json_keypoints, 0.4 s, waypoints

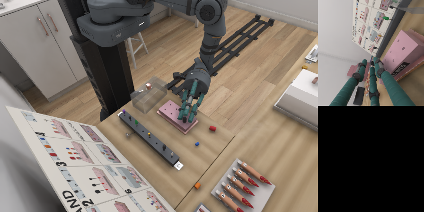R 594 -95 59, 41 -91 0, -78 -35 -51, 26. Base. Camera 805 -410 577, -46 42 -78, 71 70 -4
{"arm": {"points": [545.0, 14.8, 59.7, 612.2, -86.6, 71.0, 576.2, -102.7, 47.4]}, "base": [0.0, 0.0, 0.000]}

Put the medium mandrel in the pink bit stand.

{"arm": {"points": [539.7, 18.9, 95.2, 607.1, -82.9, 99.5, 570.4, -97.9, 76.3]}}
